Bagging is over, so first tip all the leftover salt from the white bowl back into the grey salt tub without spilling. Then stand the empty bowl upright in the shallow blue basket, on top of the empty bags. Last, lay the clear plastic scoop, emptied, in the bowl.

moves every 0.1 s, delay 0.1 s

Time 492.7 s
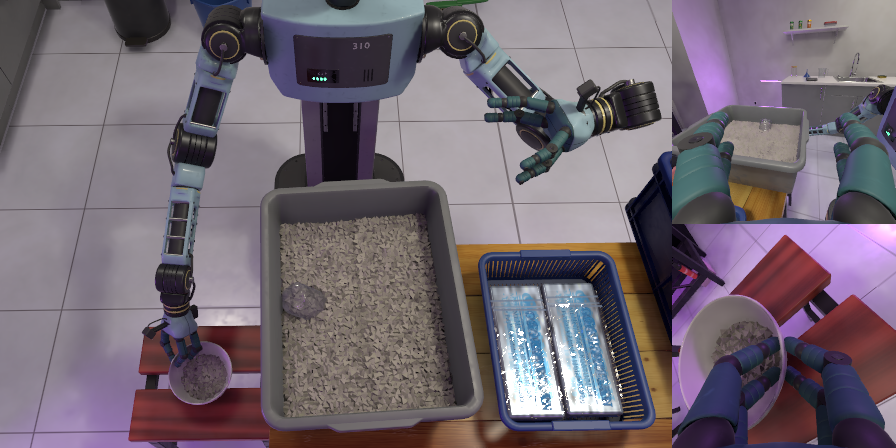C561 R409858358496583444424534556000t518491630i519506630m481505630r481490629e422781458 L573699397403507476476503597111t519566631i519434631m481434631r481566631e615758452

Rt500519489i500474482m500476484r500522487
hold
Rt500521489i500472481m500474483r500524486
R500498502t500523487i500469478m500471479r500528483
Rt500525484i500466474m500468475r500531479
Rt500526483i500464472m500466473r500532477
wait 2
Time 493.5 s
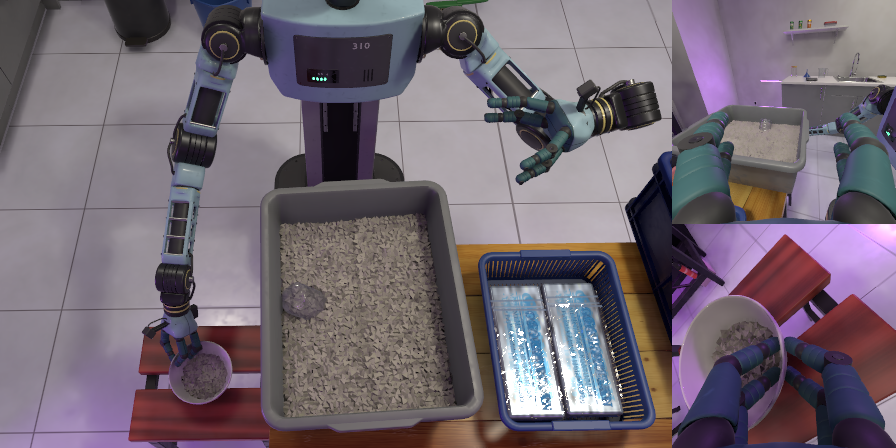C561 R409858358496583444424534556000t518491630i519506630m481505630r481490629e422781458 L573699397403507476476503597111t519566631i519434631m481434631r481566631e615758452

R501496501e503498499 L500498502
R501490501e503492499 L500492502e499492500
R501482501e502483499 L500483502e499484500
R500472501e500476500 L500474502e500475499
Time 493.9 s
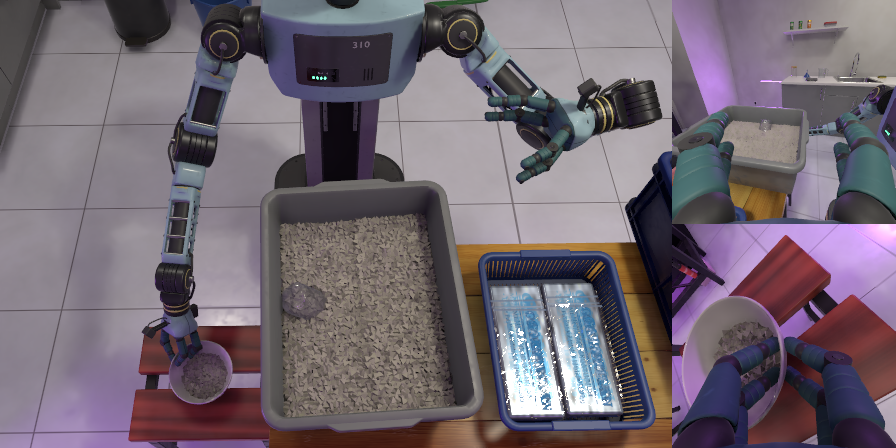C561 R409857358496583445424533556000t518491630i519506630m481505630r481491629e422780458 L573698397403507476476503597111t519566631i519434631m481434631r481566631e615757452

R500464501e498473502 L500467502e501469497
R500462501e497472504 L500465502e501467497
R500465502499500498500e497472502 L500468502e501469498
R500468501e499472500 L500471501e500471499
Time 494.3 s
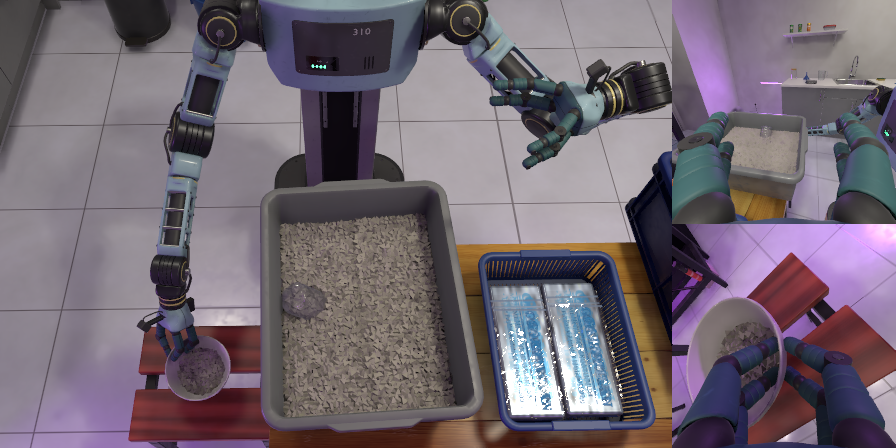C561 R409846358496583445424533556000t518490630i519506630m481504630r481490629e422772459 L573687397403507476476503597111t519566631i519434631m481434631r481566631e615748452

R500469501e499472500 L500472501e500472500
R500473501e501472498 L500475501e499475501
R500480501e502475496 L500482502e498480502
hold
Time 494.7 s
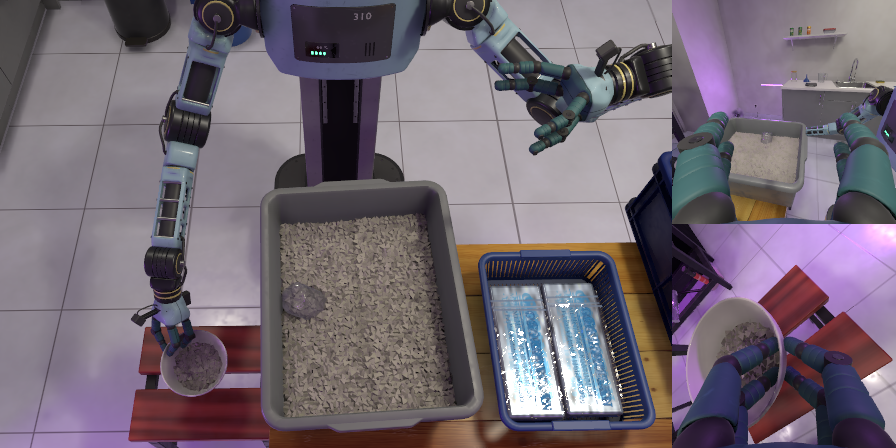C561 R409837358496583445424534556000t518490630i519506630m481504630r481490629e422763459 L573679397403507476476503597111t519566631i519434631m481434631r481566631e615739452

R501494501t501527483m500467474
hold
hold
R500490501
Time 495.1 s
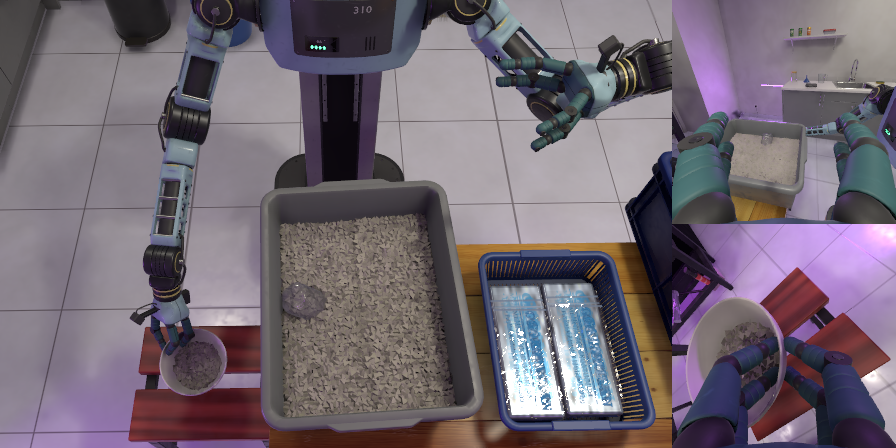C561 R409836358496583445424534556000t519490630i519506630m481504630r481490629e422759458 L573677397403507476476503597111t519566631i519434631m481434631r481566631e615736452

R500481502498499498500
R500468502
R500457501497499497500
R499446501496498497500
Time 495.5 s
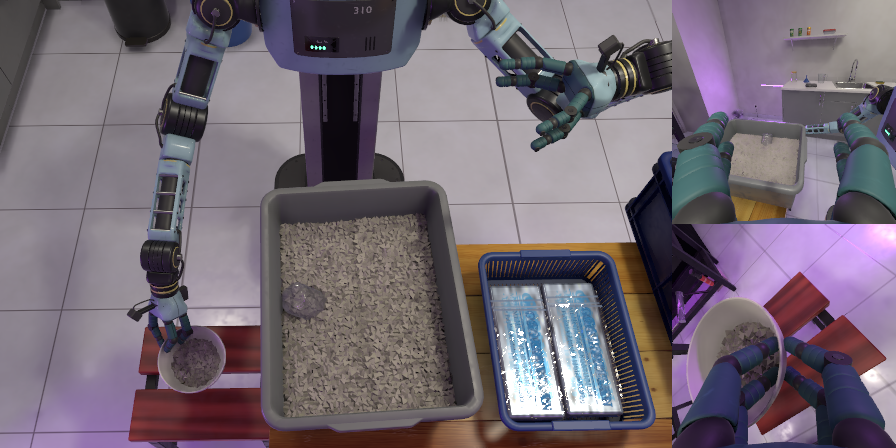C561 R409830358497583444424535555000t519490630i519506630m481504630r481490629e420759461 L573677397403507476476503597111t519566631i519434631m481434631r481566631e615736452

R500437501496498496500
R500432501496498496500e482494513
R500430501496498496500e484493509
R499431501496498496500e485492505
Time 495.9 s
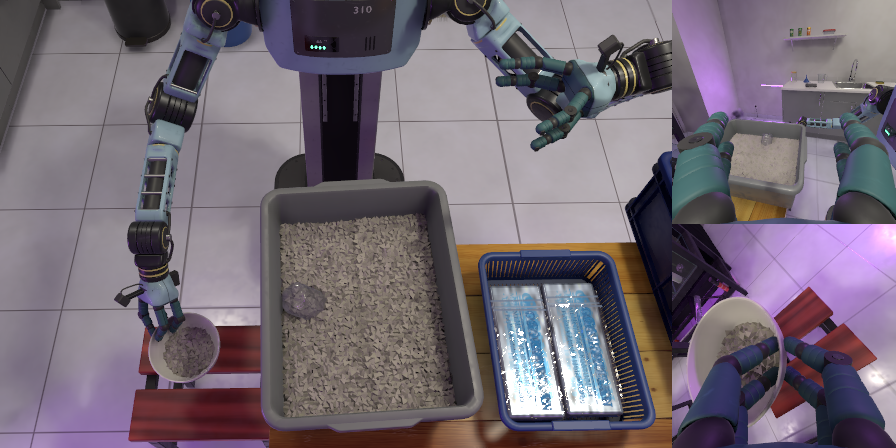C561 R409810358501581441424539552000t519490630i519506630m481504629r481490629e414758467 L573677397403507476476503597111t519566631i519434631m481434631r481566631e615736452

R500432501496498496500
R500436501496498496500
R500443502496498496500
R500454501
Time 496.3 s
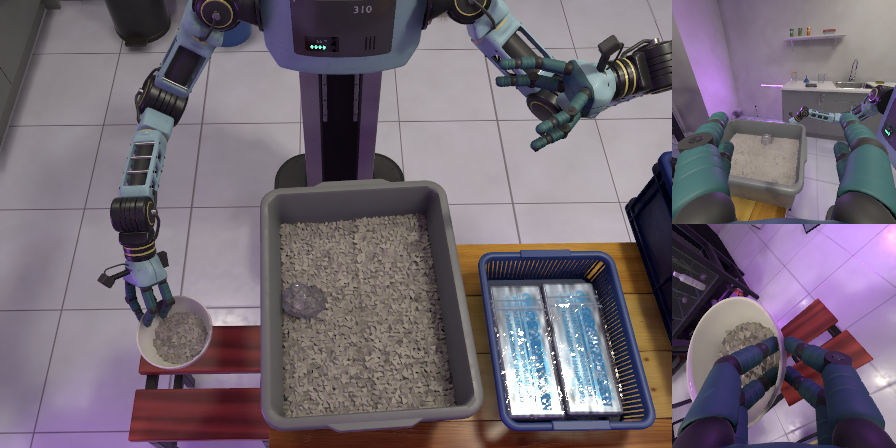C561 R409789358504578438425543549000t519490630i519506630m481504629r481490629e409755469 L573677397403507476476503597111t519566631i519434631m481434631r481566631e615736452

R499465501498498497500
R499478501
hold
hold
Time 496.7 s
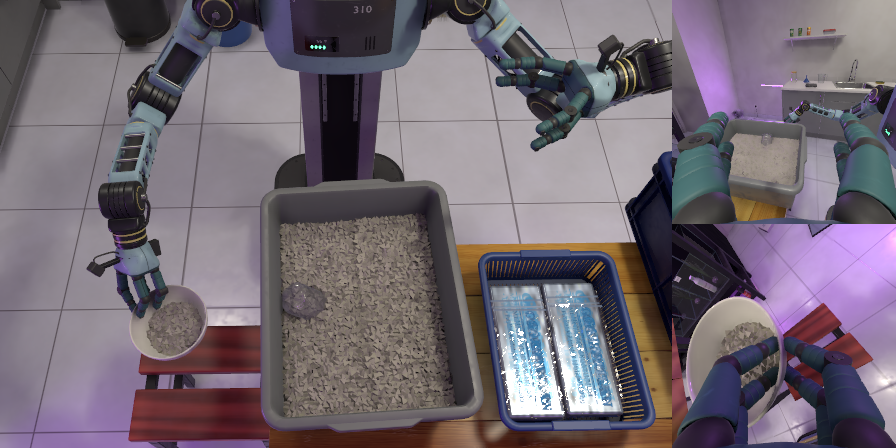C561 R409778359507578437424545547000t519490630i519506630m481504629r481491629e406752468 L573677397403507476476503597111t519566631i519434631m481434631r481566631e615736452

Rm500468475r500531478
L501499502
hold
R501493501
R501486500499499499500e501499494
R501473498499497499500e498495490
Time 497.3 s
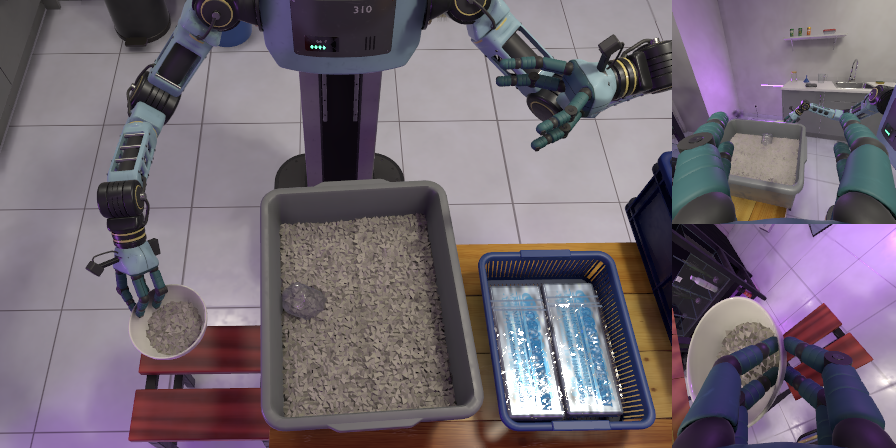C561 R409778358507577437424545547000t519490630i519506630m481504629r481491629e405752468 L573677397403507476476503597111t519566631i519434631m481434631r481566631e615736452

R501458497499495499500e495490485
R501444495499494500500e491483479
R502435495499493500500e490478474
R502430494499492500500e491474470
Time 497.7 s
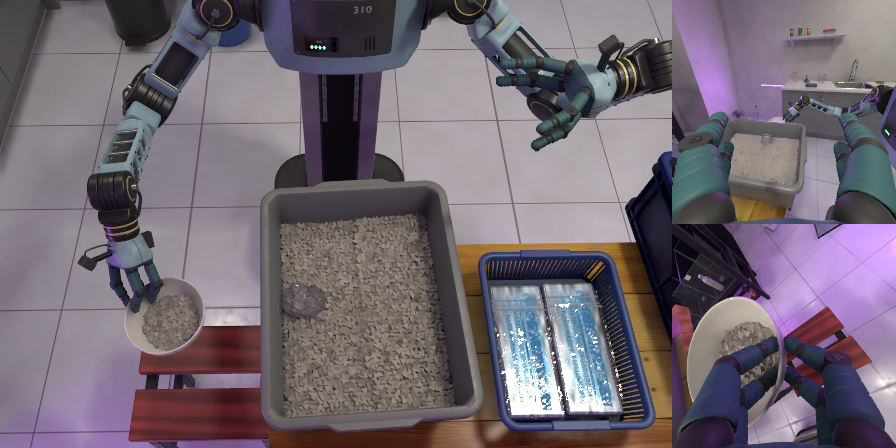C561 R409767357510577438422545544000t519490630i519506630m481504629r481490629e404749464 L573677397403507476476503597111t519566631i519434631m481434631r481566631e615736452

R502427494499491500500e493471467
R503426494499491500500e496469465
R505426494500491500500e499466463
R512428494500491500500e503465462
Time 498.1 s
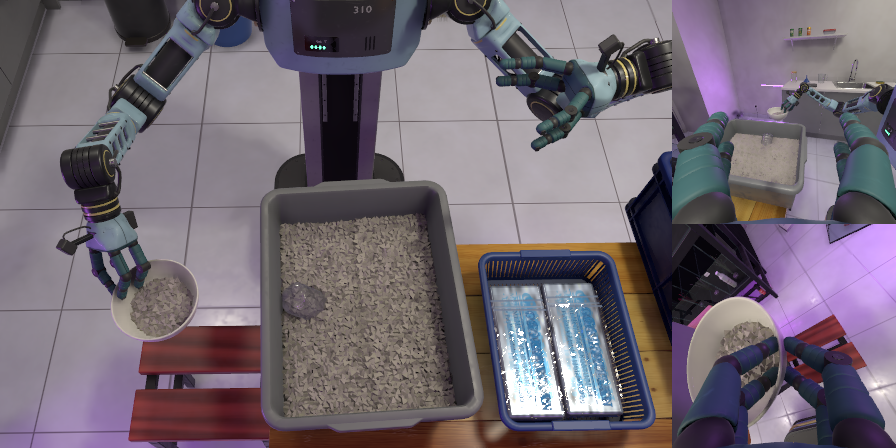C561 R410744354515578439418544536000t519490630i519506630m481504629r481491629e401740454 L573677397403507476476503597111t519566631i519434631m481434631r481566631e615736452

R521431494499491500500e508465462
R533438494499490500500
R546447495499490500500
R556459496499490500500t500528482i500464471m500468476
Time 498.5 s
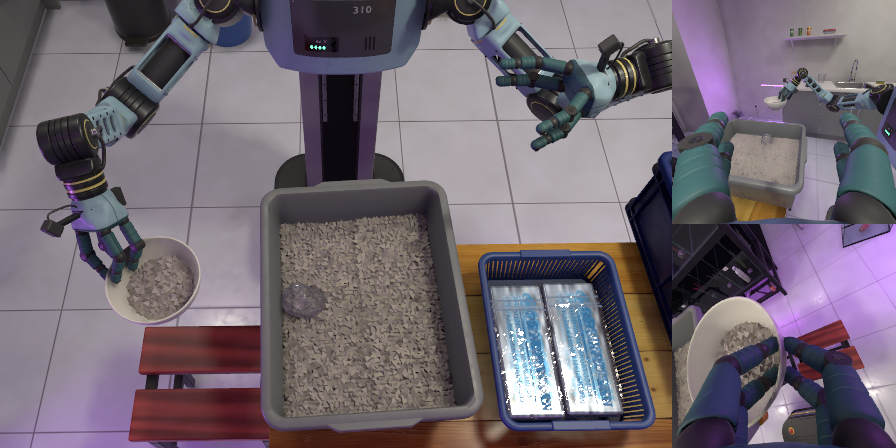C561 R416721352520578441414543527000t519490630i519506630m481504629r481490629e402729442 L573677397403507476476503597111t519566631i519434631m481434631r481566631e615736452

R564471498499491499500
R568482499499492499500e522488478
R571491500499493499500e523493481
R571497500500493499500
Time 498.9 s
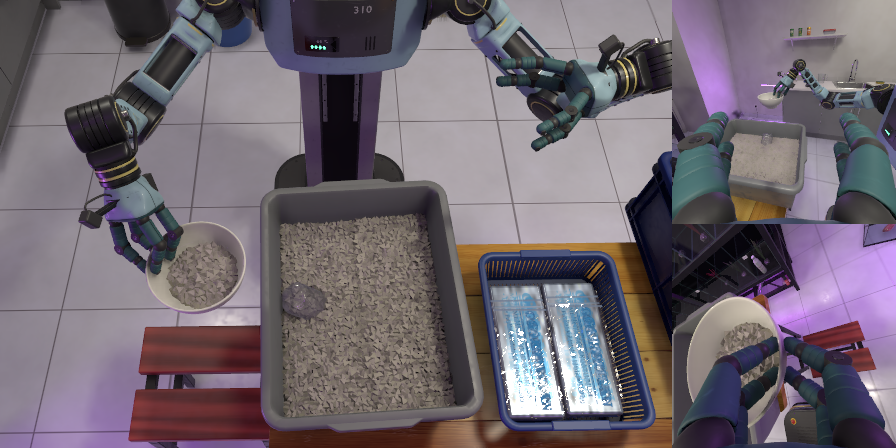C561 R436711350525579444411541518000t518491630i519506630m481504629r481491629e409722432 L573677397403507476476503597111t519566631i519434631m481434631r481566631e615736452

R571500500500493499500
R571500500499493499500
R572500500499493500500
R569501499497493504500e539493482
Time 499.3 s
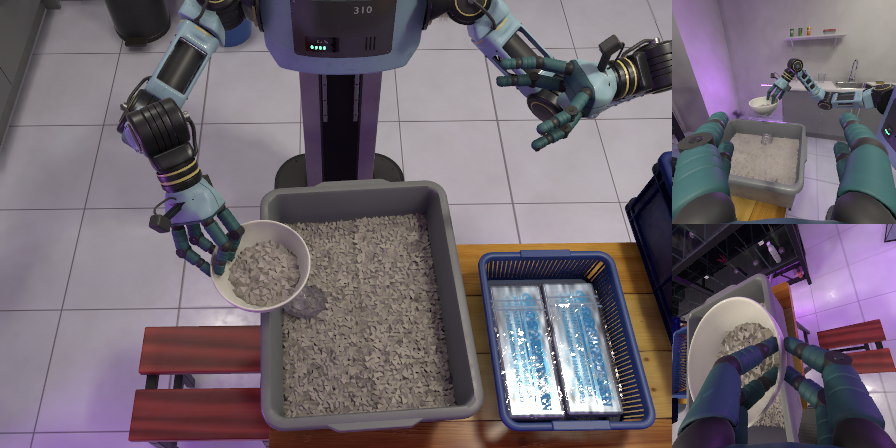C561 R460711349529579446409540511000t518490630i519506630m481504629r481491629e418721426 L573677397403507476476503597111t519566631i519434631m481434631r481566631e615736452

R564501497495492510500e539491484
R555501495492491516500
R543501494490491520500
R530500493489492522500e518477491
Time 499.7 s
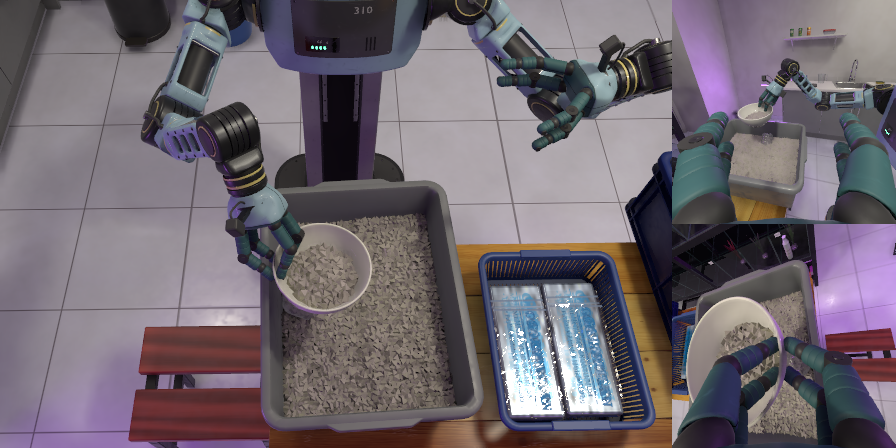C561 R482712347524580446405530502000t518490630i519506630m481504629r481491629e430717421 L573677397403507476476503597111t519566631i519434631m481434631r481566631e615736452

R519500493488493523500e512478493
R512500493488493524500e509477494
R509500494488493525500e505476496
R509499495488494525500e505475497
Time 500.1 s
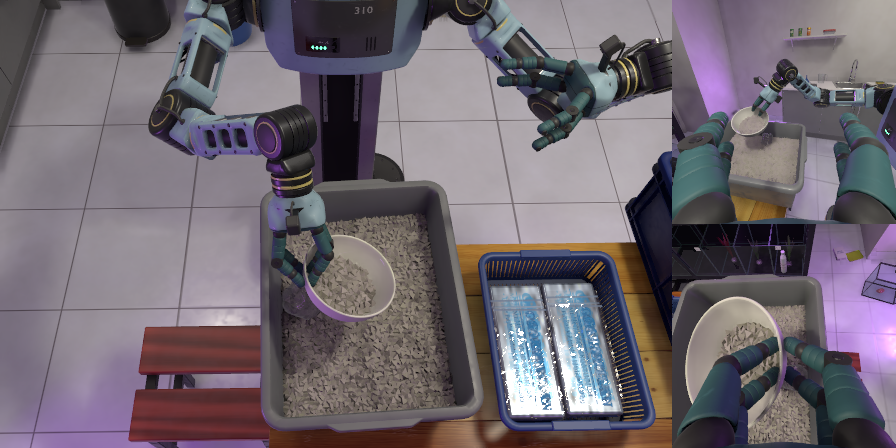C561 R490712343507578438400502491000t518491630i519506630m481504629r481491629e435710418 L573677397403507476476503597111t519566631i519434631m481434631r481566631e615736452

R509499496488494525500e507475497
R510498498488494524500e509477497
R511497500489494523500e509476499
R512495502489494522500e512475499
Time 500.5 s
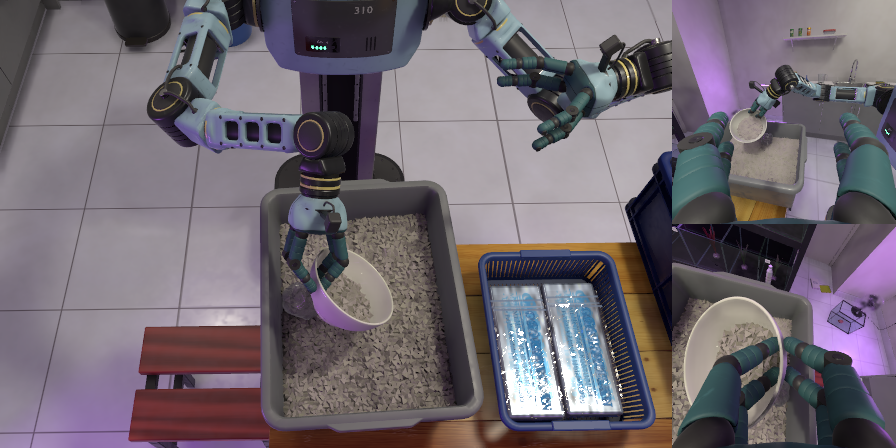C561 R493713341489568428406470486000t518491630i519506630m481504629r481491629e437702417 L574677397403507476476503597111t519566631i519434631m481434631r481566631e615736452

R512495505489494522500e511477500
R513494507490494522500e513477501
R515493509490494521500e517476501
R516492510490494521500e519476502
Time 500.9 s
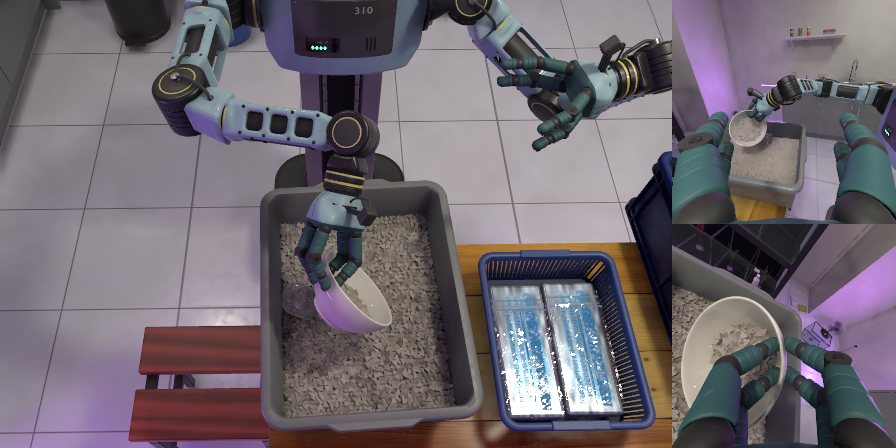C561 R498711341477554419418444485000t518491630i519506630m481504629r481491629e441694417 L574677397403507476476503597111t519566631i519434631m481434631r481566631e615736452

R517492511490495521500e521474504
R518493512490495522500e523476505
R518493513490495522500e525477506
R518494514490495522500e526477508
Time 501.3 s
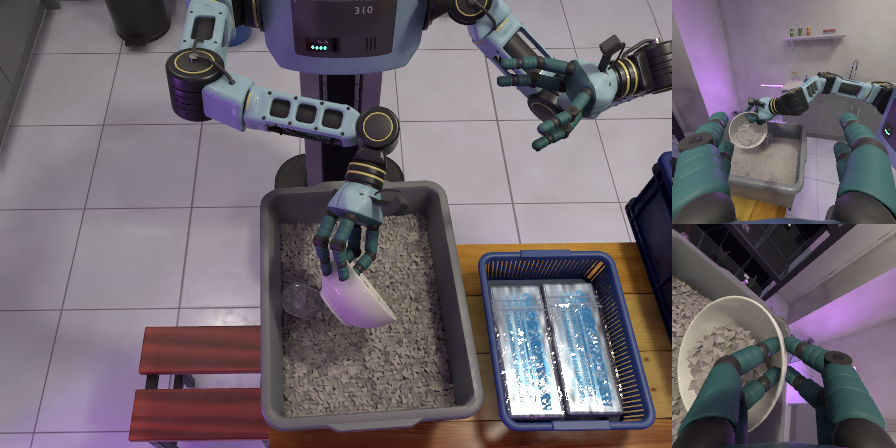C561 R504709344471538412436424488000t518491630i519506630m481504630r481491629e447686418 L574677397403507476476503597111t519566631i519434631m481434631r481566631e615736452

R518494515490495522500e527478509
R519495516490494522500e528479511
R519495516490494522500e529481512
R519495516490495522500e528487511
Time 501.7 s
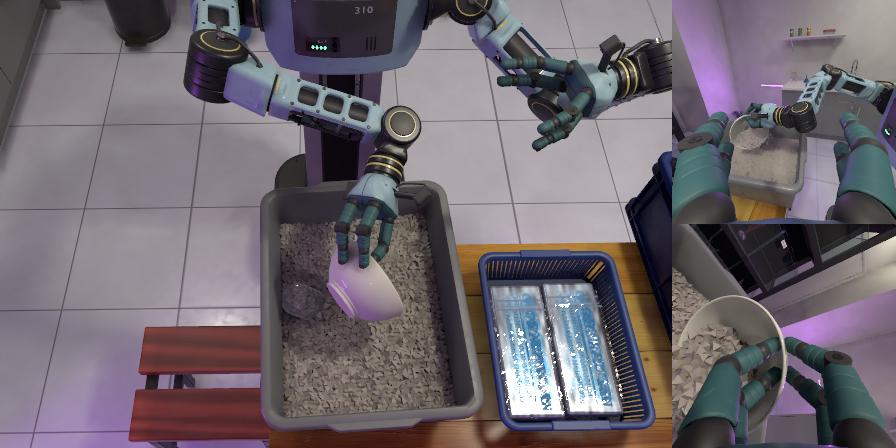C561 R510707348469520407459409494000t518491630i519506630m481504630r481491629e456678421 L574677397403507476476503597111t519566631i519434631m481434631r481566631e615736452

R518494517490495522500e526490510
R517493517490495522500e523493509
R516492518489495523500e520494509
R515490519489494524500
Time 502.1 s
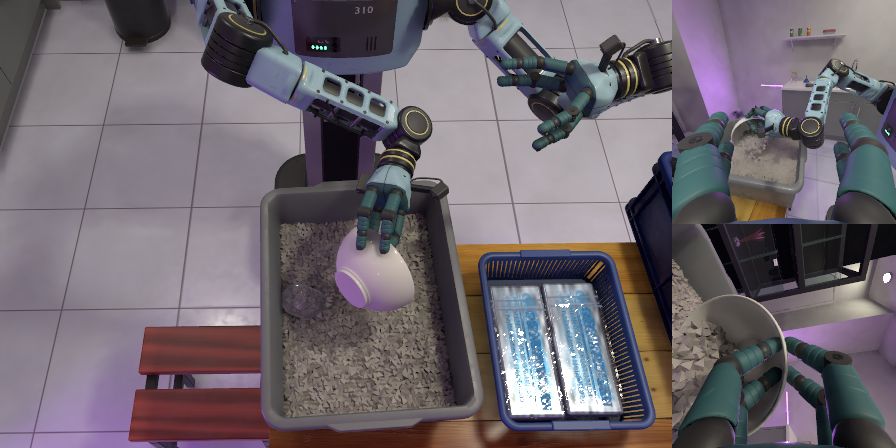C561 R517706353472502404484401503000t519492629i519506630m481505630r481491628e464674424 L574677397403507476476503597111t519566631i519434631m481434631r481566631e615736452

R515487521489494526500
R515485522488494526500
R514483522488494527500
R512483521488494525500t500525483i500464470r500530480e510488511
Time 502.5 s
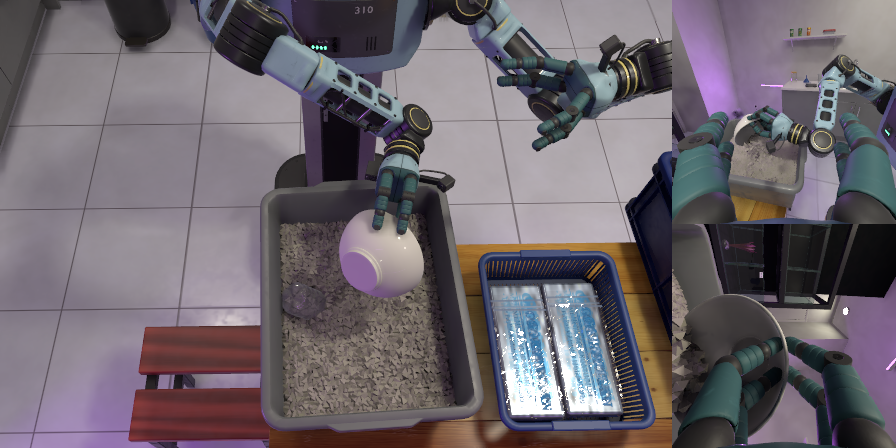C561 R523702359481483403513402515000t519492629i519506630m481505630r481491628e470670428 L574677397403507476476503597111t519566631i519434631m481434631r481566631e615736452

R510484519489495523500e506489509
R508487516491496519500e504492507
R506490512493497514500
R504493508496498509500
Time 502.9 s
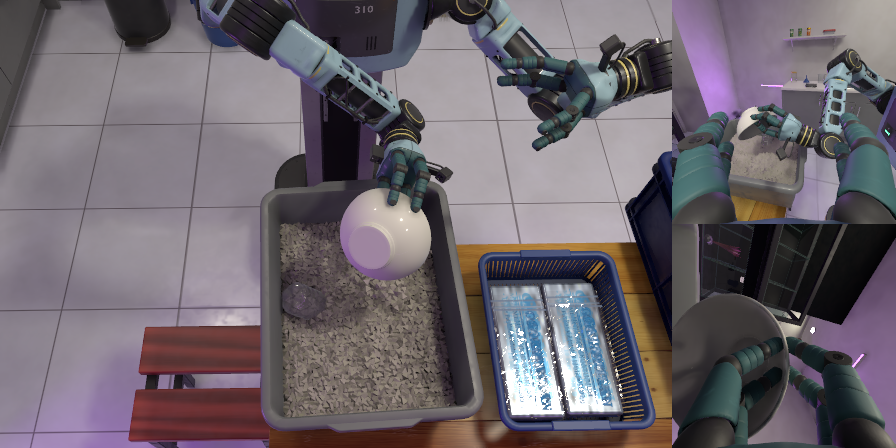C561 R528696365494468405537411527000t519493629i519506630m481505630r481491628e472666431 L574677397403507476476503597111t519566631i519434631m481434631r481566631e615736452

Rt500525484m500467474
R500498503
R499499502499500501500
hold
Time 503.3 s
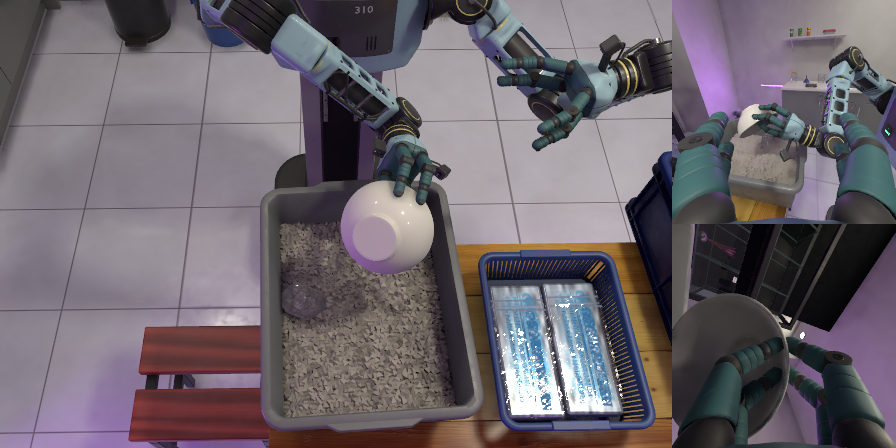C561 R529695367498465406543415531000t519493629i519506630m481505630r481491628e473664432 L574677397403507476476503597111t519566631i519434631m481434631r481566631e615736452

hold
R498498501
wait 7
Rt500524485i500463469m500466473r500530481
hold
hold
hold
R499499501499500501500
hold
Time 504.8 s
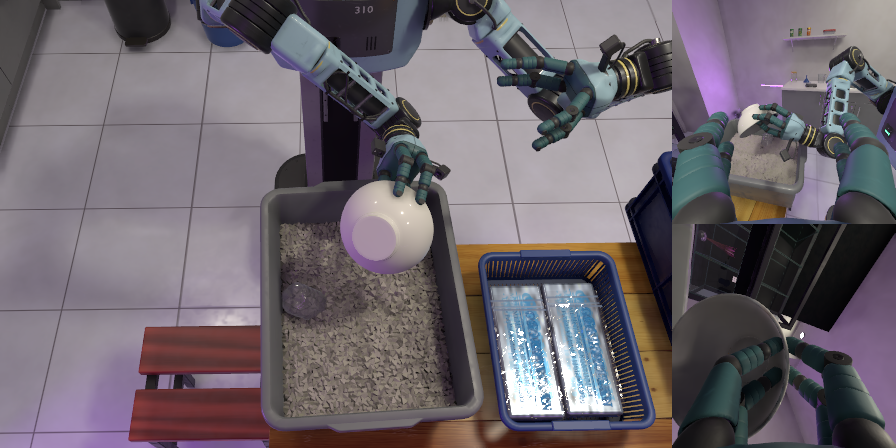C561 R529695367498465406544415531000t519493629i519506630m481505630r481491628e473664432 L574677397403507476476503597111t519566631i519434631m481434631r481566631e615736452

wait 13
Rt500524486i500463468r500529482
hold
hold
hold
hold
hold
hold
hold
hold
hold
Ri500462467m500466472
hold
hold
hold
hold
R498498502501500498500 L497500501501499500500t500494500i500506500m500506500r500494500
R496499502503500496500 L496501500502497499500t500488500i500512500m500512500r500488500
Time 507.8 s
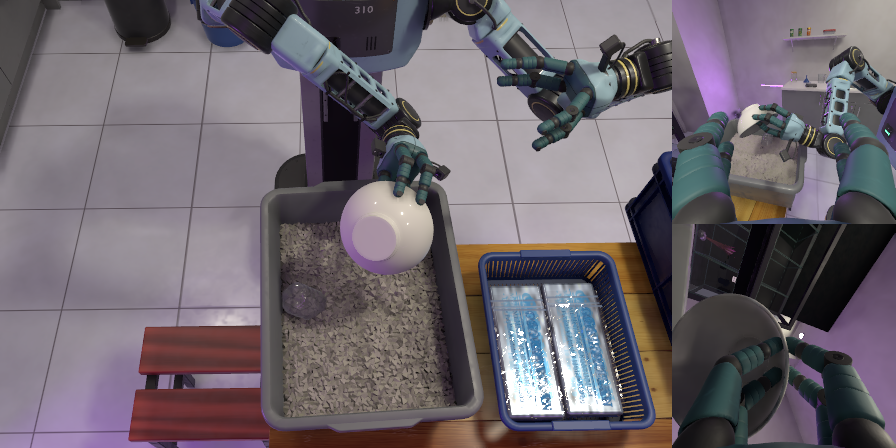C561 R529695367499465406544416531000t519492629i519506630m481505630r481491628e473664432 L574677397403507476476503597111t519566631i519434631m481434631r481566631e615736452

R494499502506500491500 L495502499504495499500t500488500i500512500m500512500r500488500
R493500501508500487500 L493503499505494499500t500489500i500511500m500511500r500489500
R490500501512501483500 L492504498507492499500t500489500i500511500m500511500r500489500
R488501501515501479500 L490505496509490498500t500489500i500511500m500511500r500489500
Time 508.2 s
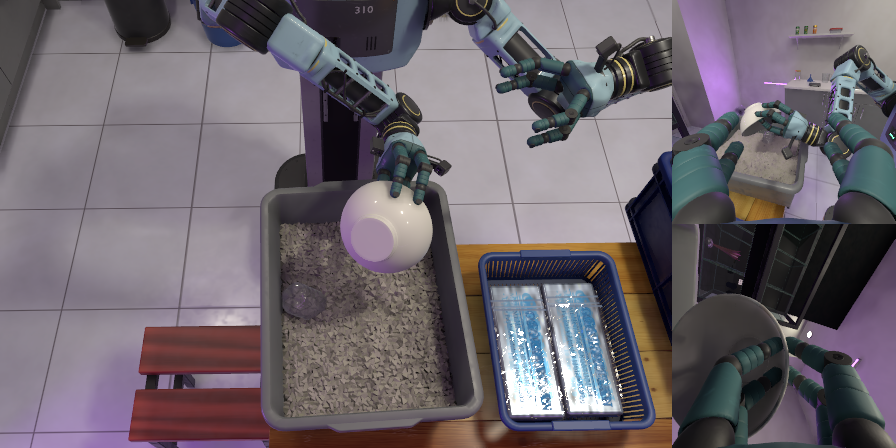C561 R528695367496471404536410526000t519492629i519506630m481505630r481491628e471664431 L572678396404509472472500596089t519552631i519447631m481447631r481553631e616736454

R486501501517501475500e477497494 L488507495511488498500t500489500i500511500m500511500r500489500
R484501501519501472500e475494496 L486508494513486497500t500489500i500511500m500511500r500489500
R484502501520501470500e472496495 L485509494514484497500t500489500i500511500m500511500r500489500
R483502501521502470500 L484509494514483497500t500488500i500511500m500511500r500489500
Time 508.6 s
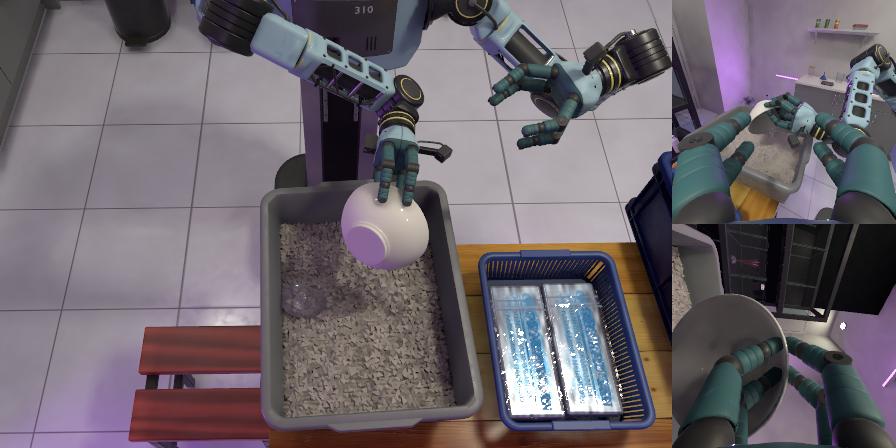C561 R524697367489492401510401507000t519492629i519506630m481505630r481491628e463663429 L569681394409515461459489591062t519538631i519459631m481459631r481541631e618736457

R484503501521503469500 L484509494515483497500t500488500i500512500m500512500r500488500
R484503500520503469500 L484509493515483497500t500494500i500511500m500511500r500489500
R485504500519505469500 L484509492515483497500t500496500i500506500m500506500r500494500
R486505500519506469500 L484509492515483497500t500497499i500504499m500504499r500496499
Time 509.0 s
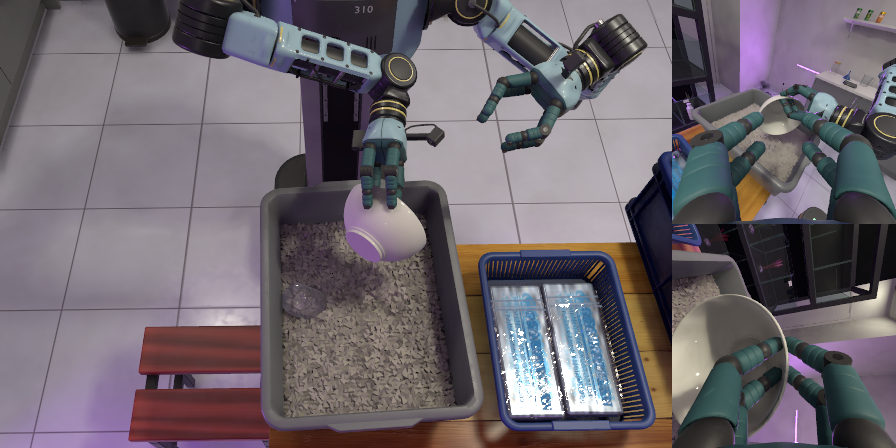C561 R518699367489520403474405484000t519492629i519506630m481505630r481491628e452664427 L564684391419527448442476578036t519525631i519473632m481473632r481527632e622732461

R487506500520507470500 L484509493515483497500t500492498i500510497m500510497r500490497
R488506500520508470500 L484509493515483497500t500499500i500502500m500502500r500498500
R489507500519510470500 L484509493515483497500t500502500
R490508500519511470500 L484509492515483497500t500504501i500497501m500497501r500503501
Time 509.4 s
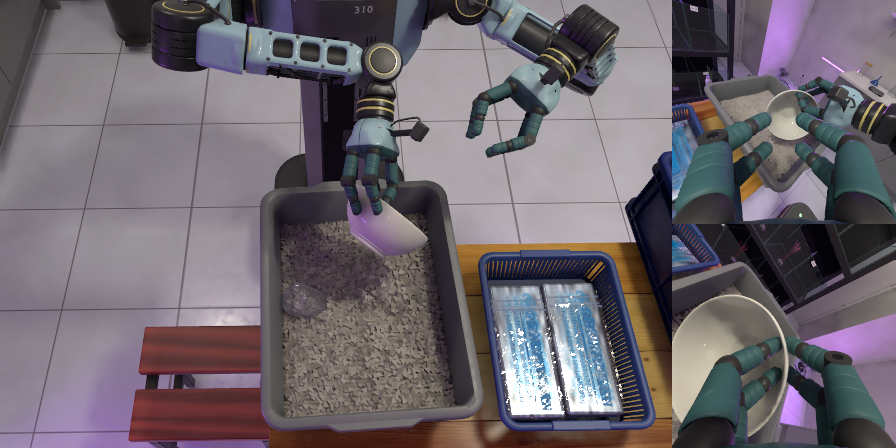C561 R515702367493545411442426467000t519492630i519506630m481505630r481491628e443668425 L559688388431540439427466560023t519519630i519480630m481480630r481520630e626723462

R491509500519512470500 L484510492515483497500
R491510500519513470500 L484509492515483497500
R492511500519514471500i500462466m500466472r500528483 L484509492515483497500
R492511500519515472500 L484508492515483497500
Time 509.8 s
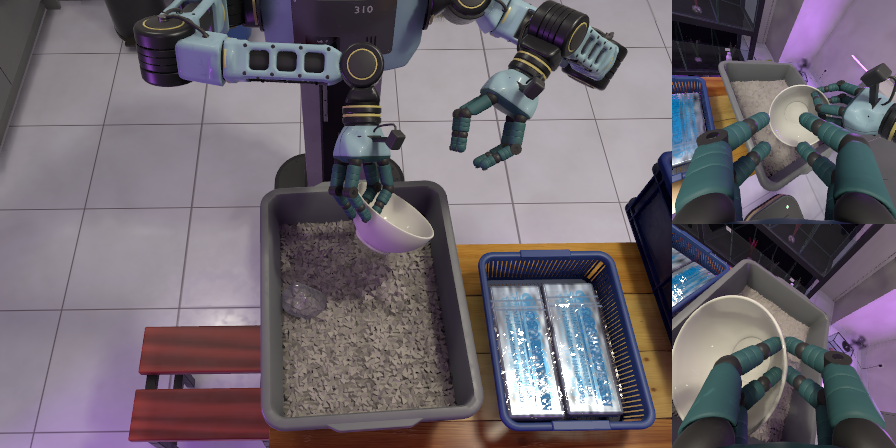C561 R512706367501564423416458465000t519492630i519506630m481505630r481491628e436674423 L554692384445553435416461538030t519523631i519477631m481477631r481523631e626715456

R492511500519515472500 L484509492515483496500
R493511500519515472500 L483509492515483496500
R493511500518515473500 L483508492515483496500
R493511500517514475500 L484508493514483496500
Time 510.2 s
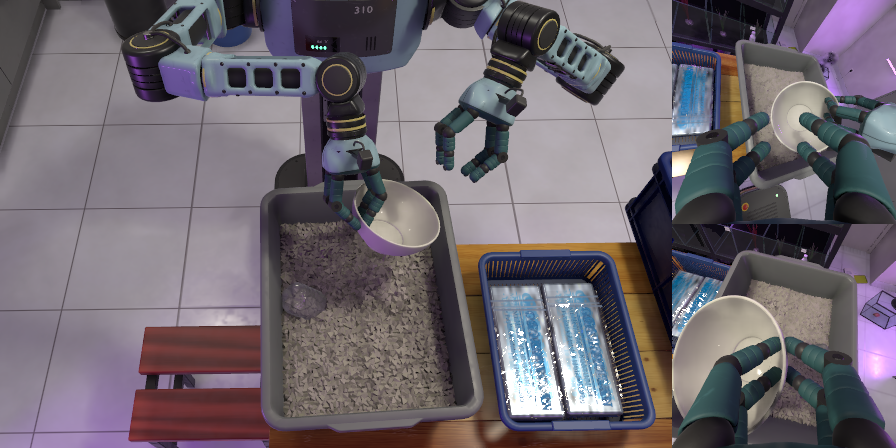C561 R510710366512577438403495475000t519492630i519506630m481504629r481491629e431681421 L550696381460567437410459514030t519523631i519477631m481477631r481523631e619711443

R494509500515512478500 L485507493513485497500
R495507500512509482500 L487507494511487497500e479487478
R496505501509507486500 L489505496509489498500e485485485
R497502501506505490500 L492504497507491498500e490486490
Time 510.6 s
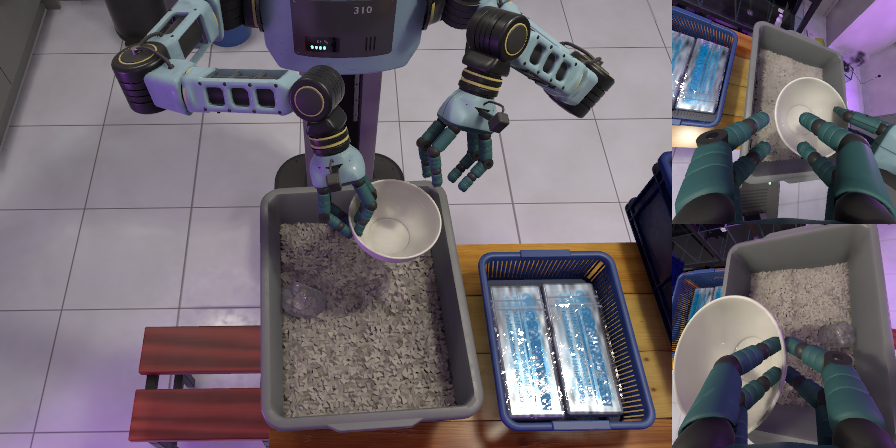C561 R509714366525583450403524491000t519491630i519506630m481504629r481490629e426687421 L545699378474578443408463491030t519523631i519477631m481477631r481523631e611707434

R498501502 L494503498505493499500e492487493
L495502499504495499500e495489495
R499499501501500498500
L498500500
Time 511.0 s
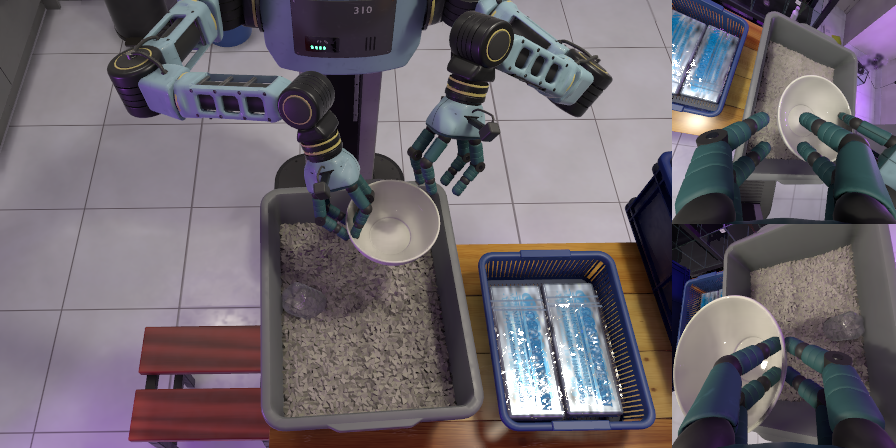C561 R508715366529583453405532497000t519491630i519506630m481504629r481490629e424689422 L543700377481582446408465480030t519523631i519477631m481477631r481523631e608702431

hold
R500498502
hold
hold
hold
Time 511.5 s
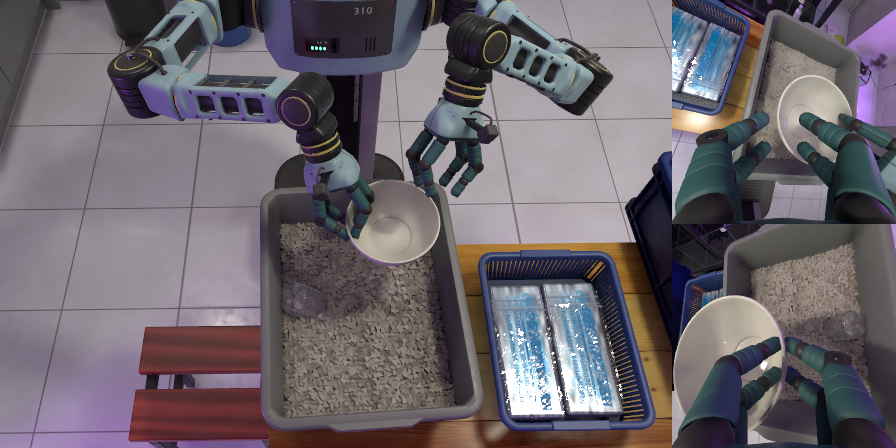C561 R508715366530583453405532497000t519491630i519506630m481504629r481490629e424689422 L542700377482583447409466478030t519523631i519477631m481477631r481523631e608701431

hold
R499499502i500462465m500467473r500529482 L499499503
hold
hold
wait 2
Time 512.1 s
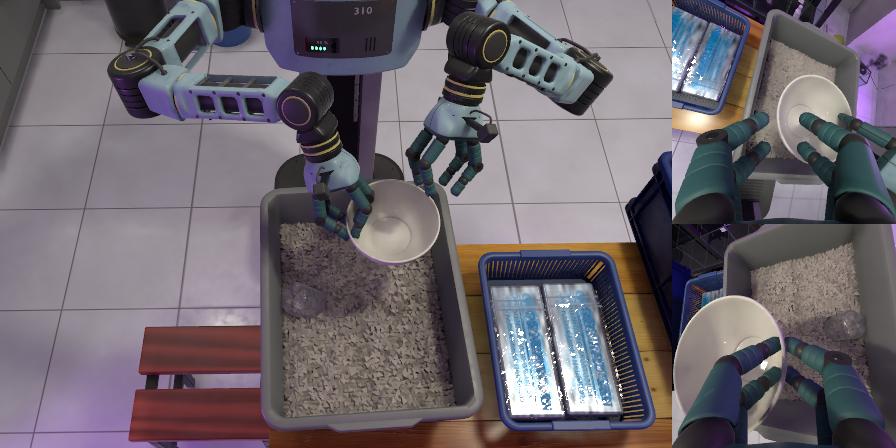C561 R508715366530583453405532497000t519491630i519506630m481504629r481490629e424689422 L542700377482583447409466478030t519523631i519477631m481477631r481523631e608701431

hold
hold
hold
hold
hold
hold
hold
hold
hold
hold
hold
hold
hold
hold
hold
hold
hold
Rm500467474
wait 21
Ri500462464m500468475
hold
hold
hold
hold
L499505500501500499500e502499501
L499511497e504497502
L499519494502500498500e504500503
L499525492502500498500
L498526491502500498500
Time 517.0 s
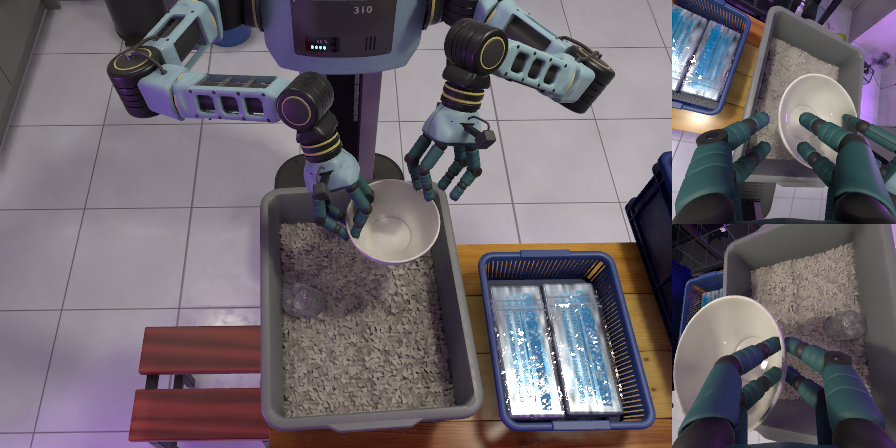C561 R508715366530583453405532497000t519491630i519506630m481504629r481490629e424689422 L542704376483584448408467478030t519523631i519477631m481477631r481523631e609701431

L497524490t500495500i500505500m500505500r500495500
L497520491t500492498i500511497m500511497r500489497
L497516492t500496500i500504500m500504500r500496500
L497510496t500491497i500513496m500513496r500487496
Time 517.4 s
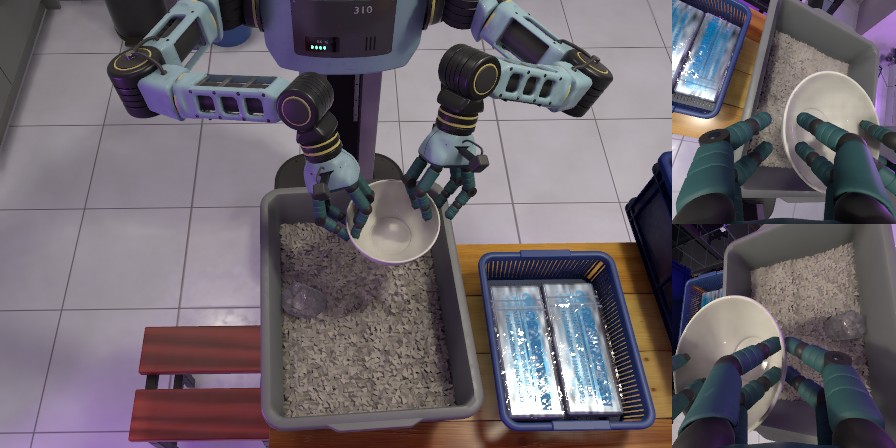C561 R508715366530583453405532497000t519491630i519506630m481504629r481490629e424689422 L542712372484585450408469477021t519519631i519481631m481481631r481519631e609703431

Lt500500501i500500501m500500501r500500501
Lt500502501i500497501m500497501r500503501
Lt500498502i500501502m500501502r500504502
Li500503501m500503501
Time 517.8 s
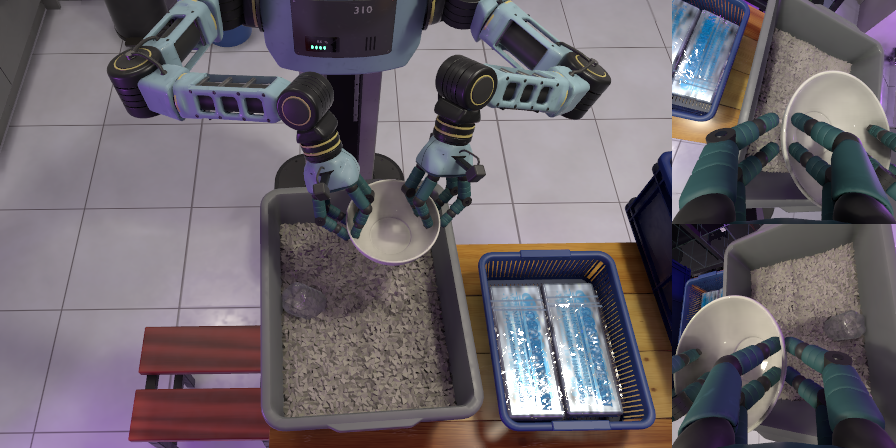C561 R508715366530583453405532497000t519491630i519506630m481504629r481490629e424689422 L541715371484585450408469477014t519516631i519486630m481486630r481514630e608705431

Lt500495500
Lt500494499i500505500m500505500
Lt500494500i500505500m500505500
Lt500499500i500501500m500505500
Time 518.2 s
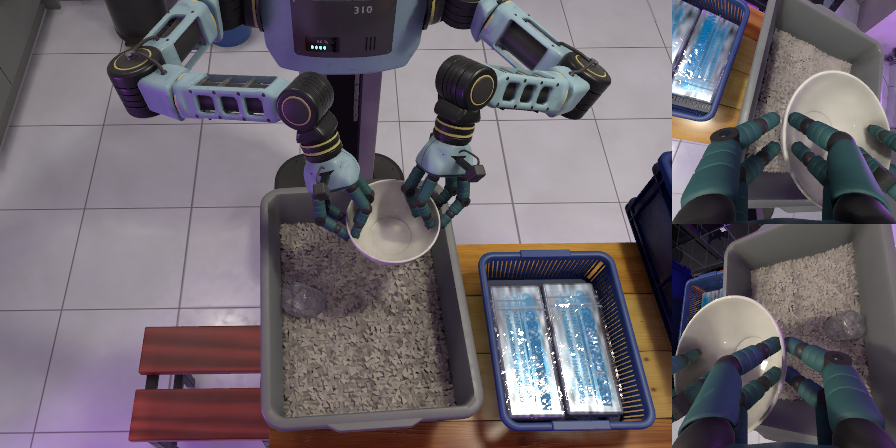C561 R508715366530583453405532497000t519491630i519506630m481504629r481490629e424689422 L541715371484585450408469477006t519511631i519489631m481489631r481516631e608705431

L500499501i500499499m500505500
Lt500488494i500516492m500514493r500484494
Lt500478488i500530482m500526483r500470484
Lt500476487i500530482m500528480r500470483
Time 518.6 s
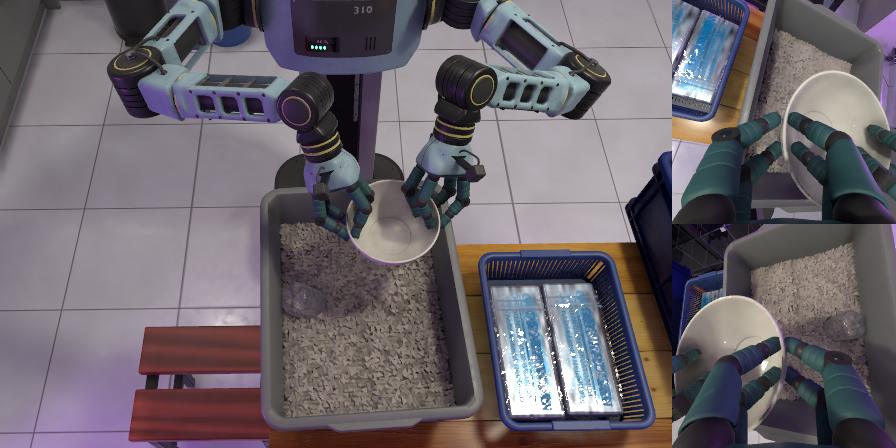C561 R508715366530583453405532497000t519491630i519506630m481504629r481490629e424689422 L541715371484585450408469478002t519510631i519492630m481494631r481513630e608705431

Lt500475485i500531479m500530477r500471481
Lt500473483i500534475m500533474r500469478
Rt500526484m500469476 Lt500472482i500536473m500534472r500467476
hold
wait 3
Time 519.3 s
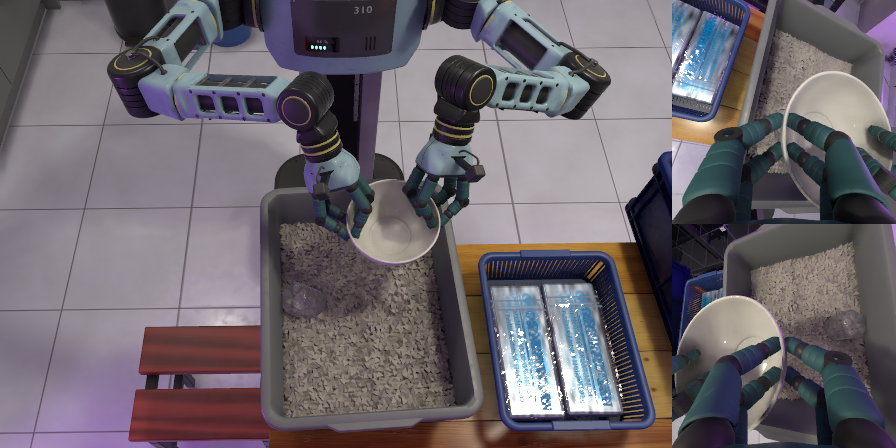C561 R508715366530583454405532497000t519491630i519506630m481504629r481490629e424689422 L541715371485585449407470477000t518508631i519493630m481496630r481509629e608705431

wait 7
R499500501t500519490i500469477m500477485r500522489
Rt500506498i500490495m500493497r500507498
R499499501t500499500i500501500m500501500r500499500 Lt501472482i500535474
Rt500497500i500504500m500503500r500497500
Rt500495500i500507501m500506500r500495500
Rt500481500i500522501m500523500r500480501
Rt500470500i500531501m500534501r500468501
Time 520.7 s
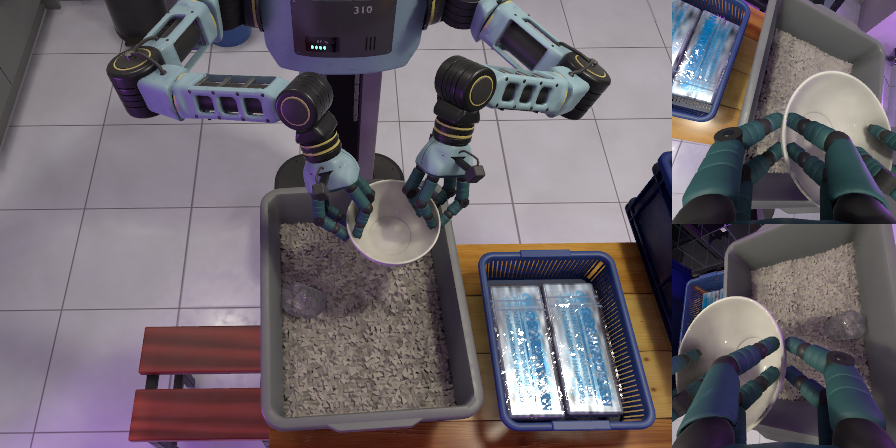C561 R508715366530583453406533497006t519487631i519509630m481508630r481487629e423689422 L541715371485585450407470477000t518508631i519493630m481496630r481509629e608705431

Rt500464500i500538500m500540501r500461501
Rt500464500i500539500m500540500r500463500
Rt500477500i500530499m500529499
Rt500487499r500486499
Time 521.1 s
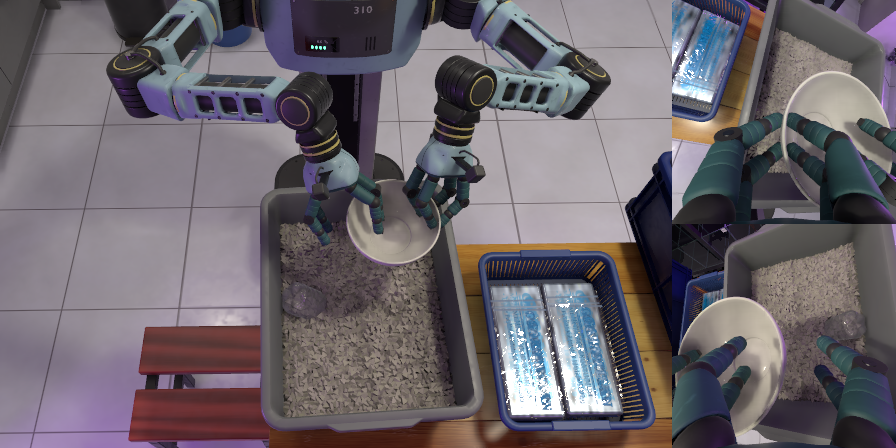C561 R508715366530583453406533497085t519447632i519548632m481549632r481448632e423689422 L541715371485585450407470477000t518508631i519493630m481496630r481509629e608705431

hold
hold
hold
R499498502
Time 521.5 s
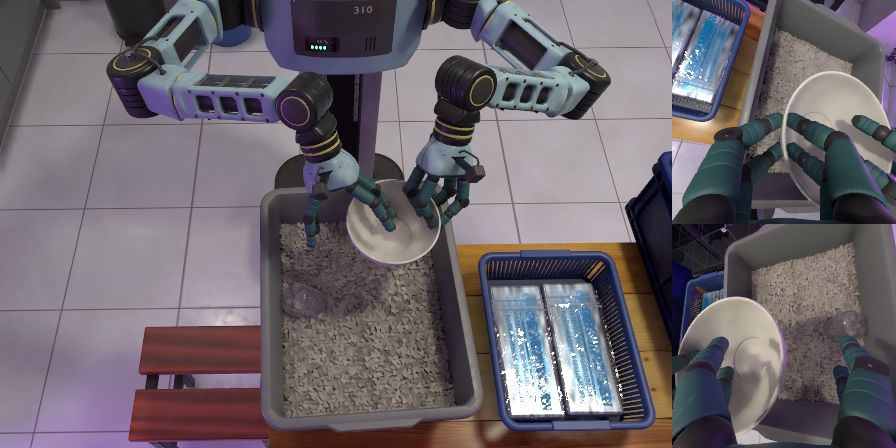C561 R508715366530583453406533497112t519434631i519566631m481565631r481434631e423689422 L541715371485585450407470477000t518508631i519493630m481496630r481509629e608705431

R497493505
R494486508
R489475514500501500500
R481468518 L501499501
